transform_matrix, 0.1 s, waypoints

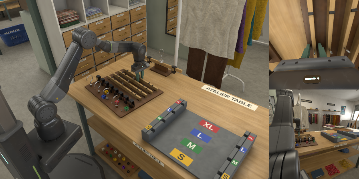R 639 -302 27, 0 0 -100, -91 41 0, 28. Base. Camera -460 -832 834, 71 37 -59, 43 -90 -5
matrix: -0.413 -0.911 0.003 0.639 -0.911 0.413 0.004 -0.302 -0.005 -0.001 -1.000 0.027; gripper: 0.028
base: 0.000 0.000 0.000

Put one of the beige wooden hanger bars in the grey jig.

matrix: -0.421 -0.907 -0.004 0.638 -0.907 0.421 0.003 -0.302 -0.001 0.005 -1.000 0.027; gripper: 0.000
